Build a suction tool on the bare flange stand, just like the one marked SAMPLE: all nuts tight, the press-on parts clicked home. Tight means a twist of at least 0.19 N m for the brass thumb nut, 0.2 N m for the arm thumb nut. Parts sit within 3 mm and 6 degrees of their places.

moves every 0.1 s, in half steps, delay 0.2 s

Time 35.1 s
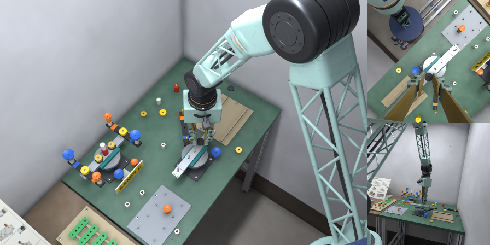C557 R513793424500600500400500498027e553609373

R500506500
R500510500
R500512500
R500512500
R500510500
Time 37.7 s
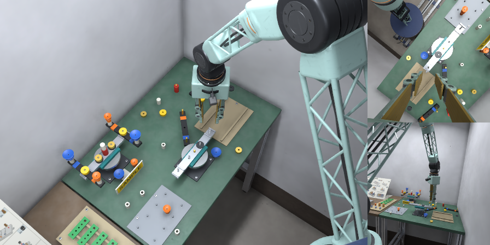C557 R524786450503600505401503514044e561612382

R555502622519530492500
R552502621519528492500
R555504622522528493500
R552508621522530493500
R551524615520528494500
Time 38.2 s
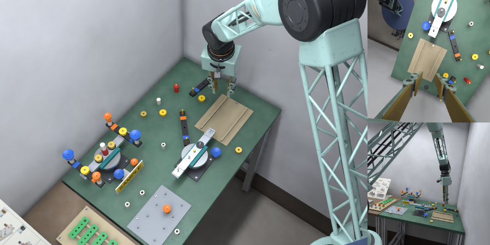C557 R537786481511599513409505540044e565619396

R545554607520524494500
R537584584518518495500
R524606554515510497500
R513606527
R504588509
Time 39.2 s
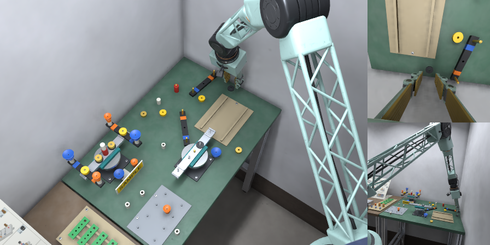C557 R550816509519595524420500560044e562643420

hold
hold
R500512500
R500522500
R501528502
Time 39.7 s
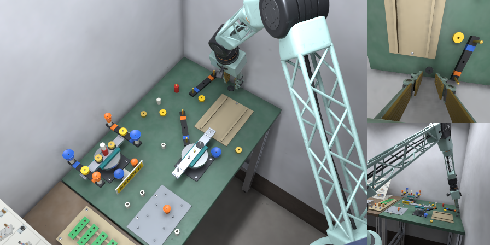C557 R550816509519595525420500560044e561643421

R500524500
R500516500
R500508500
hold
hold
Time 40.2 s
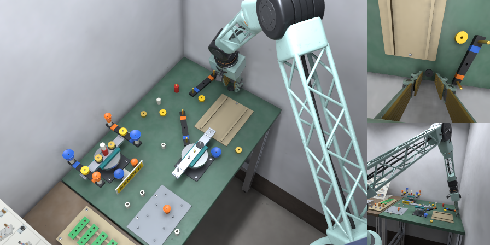C557 R550821509519595525420500560044e561646423

hold
R500504500500500500490
R500504500500500500490
R500504500500500500490
R500504500500500500490
hold
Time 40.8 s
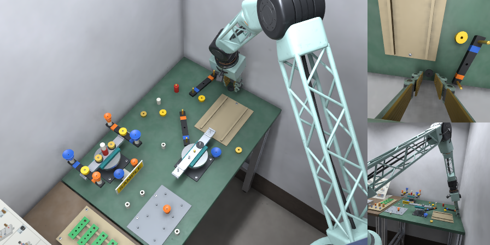C557 R550821509518595525420500560035e561646423

hold
hold
hold
R501484502
R501460502
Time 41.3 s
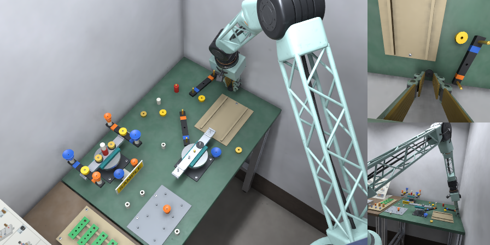C557 R550821509518595525420500560028e561646423

R502426499
R498404497
R494392487
R494428487
hold
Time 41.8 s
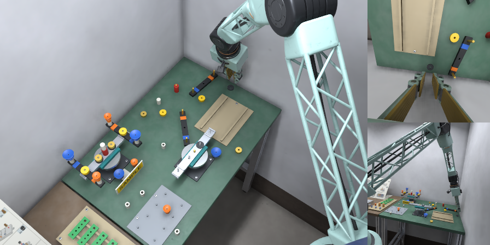C557 R549802508518595525420499560025e564634413

R499504503
hold
hold
hold
hold
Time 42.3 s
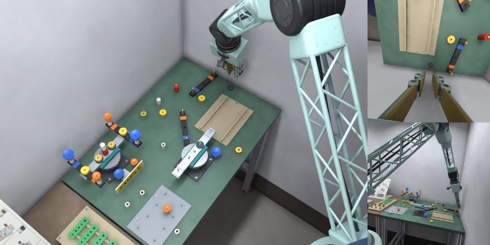C557 R549798508518595525420500560025e565632411

R501492509500500500483
R501494516
R501532516
R501578512
R500590507
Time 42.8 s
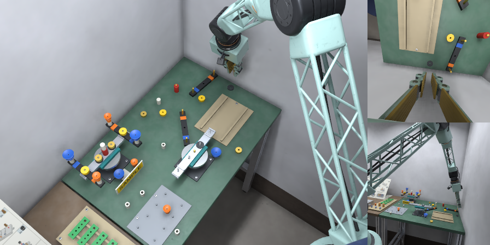C557 R549798510518595525420500560012e565633412

R501568502
R499538498503500501500
R499520498
hold
hold
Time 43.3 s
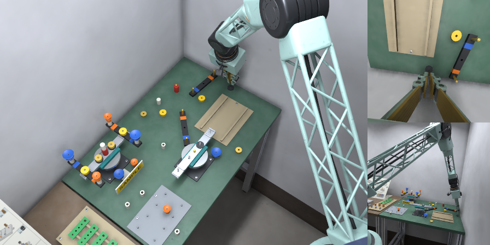C557 R549815511519595524420500560006e562643421

hold
R500516500
R501530502
R499534503
R500522500
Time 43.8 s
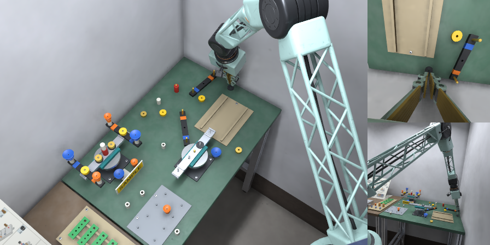C557 R549817511519595525420500560006e561644421

R500510500
R499506498
R492506498
R486506497
R483506497
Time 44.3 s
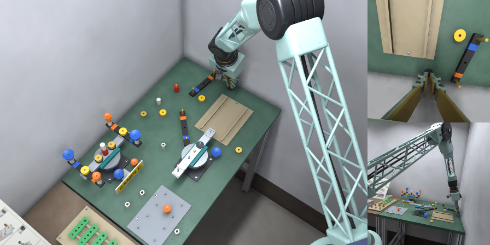C557 R549821511519595525420500560006e561647423

R483506497
R481506496
R481506496
R483506497
R483506497
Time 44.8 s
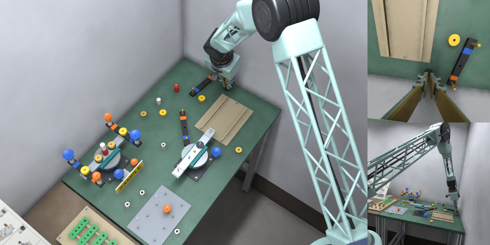C557 R544821510519595525420500560006e557647422

R481506496
R481506496
R481506496
R483506497
R483506497
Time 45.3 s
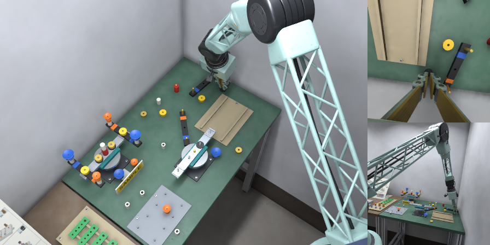C557 R540821509519595525420500560006e554648421

R483506497
R481506496
R481506496
R482506495
R485506496
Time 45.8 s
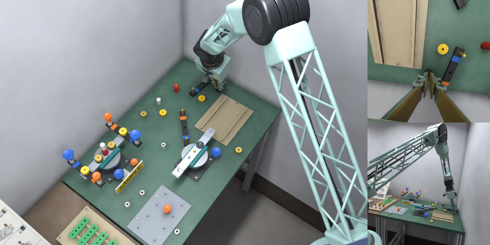C557 R536821508519595525420500560006e552648421

R489506498
hold
R500506500
hold
R500504500500502500500
R500494500499508503500
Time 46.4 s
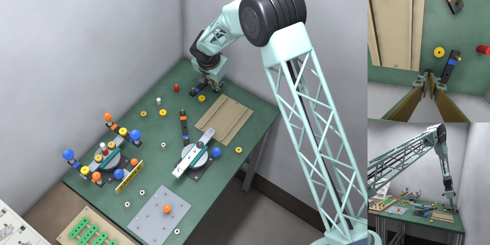C557 R533821508519595525420500560006e550648420

R500484500498520508500
R503480501499540517500
R504484502498560523538
R501490502497568524500
R501490502494568523500
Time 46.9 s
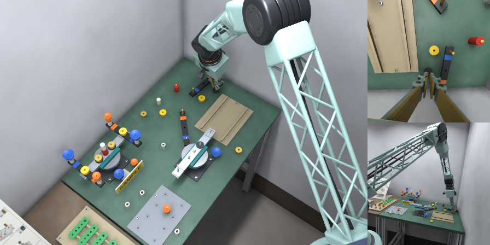C557 R533818507516596521435494576006e552647420

R500492500493566522500
R500492500492566520500
R501496497492568517500
R502496496491566516500
R498502494490562514500
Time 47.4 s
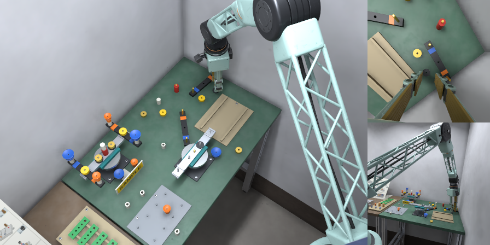C557 R533815507506599508500492600044e560647423

R497506495489554512500
R499508496493532507500
R501508497
R499504498
R500502500500500500500
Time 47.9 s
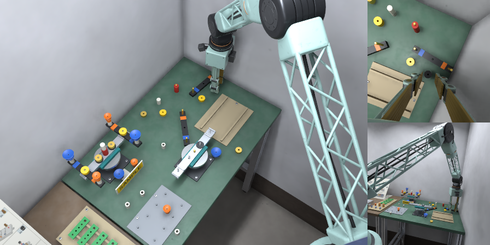C557 R533816506500600500538500593044e563649426

hold
hold
R499512498
R498524497
R499528498
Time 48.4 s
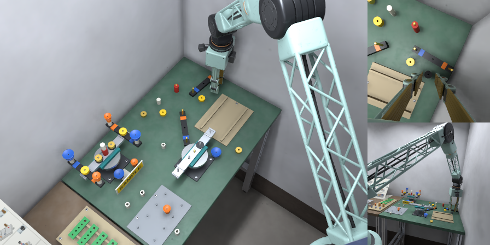C557 R533817506500600500538500593044e563650427

R500522500
R500514500
hold
R500504500
R500504500500500500480
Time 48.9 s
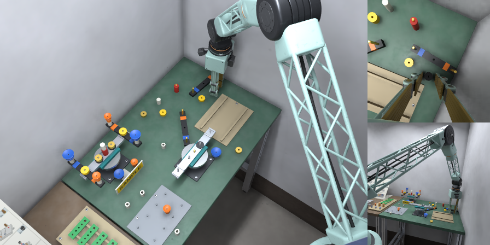C557 R533822506500600500538500593044e562653428

hold
hold
hold
R500504500
hold
R500504500500500500495
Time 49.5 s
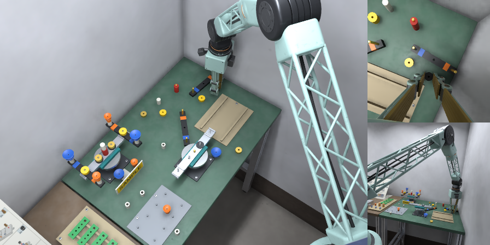C557 R533822506500600500538500593028e562653429

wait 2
R500484500
R502460499
R501424497
R498402494500496500500
R492388477497484499500
R484390455497468499500
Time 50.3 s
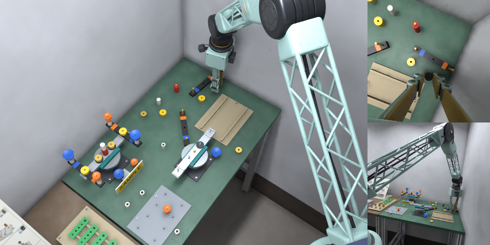C557 R533814506500600501538499593028e563648425

R476414427496448498500
R470442405498434497500
R464472389496426498500
R463488383496424498500
R461498384494422499500
